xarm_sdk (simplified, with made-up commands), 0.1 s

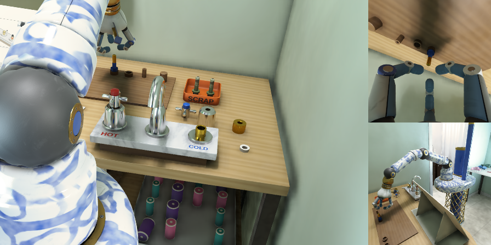R 780 107 958, 42 6 -91, 2 100 7, 27, tips 0 -22 132, 19 11 132, -19 11 132. Base. Camera -282 -191 1372, 85 4 -52, 11 -99 10
arm.set_servo_cartesian([779.6, 107.5, 957.6, 175.3, 24.7, 176.8])
arm.set_gripper_position(163)
arm.move_thumb(0.0, -21.6, 132.5)
arm.move_index(18.6, 10.5, 132.3)
arm.move_middle(-18.8, 10.9, 132.1)
base.move(0.0, 0.0, 0.0)

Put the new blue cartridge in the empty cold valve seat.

arm.set_servo_cartesian([780.9, 107.5, 955.8, 175.3, 24.8, 176.8])
arm.move_thumb(0.0, -21.7, 131.7)
arm.move_index(18.7, 10.6, 132.2)
arm.move_middle(-19.0, 10.9, 132.0)
base.move(0.1, 0.1, 0.0)
